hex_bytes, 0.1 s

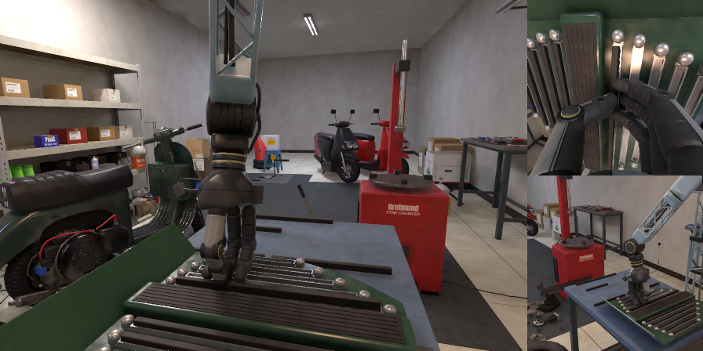R -76 263 507, -7 96 -25, 26 26 93, 3, tips 0 -8 173, 30 5 175, 0 19 178, -30 5 175. Camera 1142, 0 18 98, 100 2 0

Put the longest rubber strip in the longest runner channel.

800800800800800800FFF8007B182E800872837800800800800875832
